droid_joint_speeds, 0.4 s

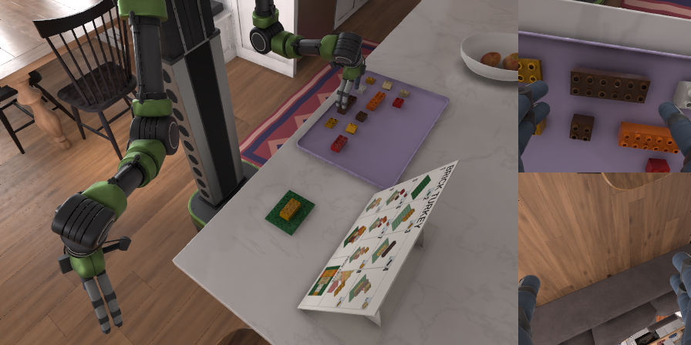R joints 55 29 88 -32 -115 -54, 387 -744 183, 27 -40 -88, 95 -6 32, 126, tips 0 -75 146, 12 74 147, -12 74 147. L joints -4 -6 115 -42 -108 -95, 419 263 64, 3 0 -100, -6 100 -1, 109, tips 0 64 146, 12 -63 147, -12 -63 147. Torso joints 764. Base. Camera 827 -681 872, -43 45 -78, 78 63 -7

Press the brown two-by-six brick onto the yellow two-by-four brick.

[0.00, 0.00, -0.01, 0.00, 0.00, 0.00, 0.00, 0.000, 0.000, 0.000, 0.000, 0.000, 0.000, 0.000, 0.000, 0.000, 0.01, 0.00, -0.05, 0.02, 0.07, -0.05, 0.13, 0.000, 0.000, 0.000, 0.000, 0.000, 0.000, 0.000, 0.000, 0.000, 0.000, 0.000, 0.000, 0.000]
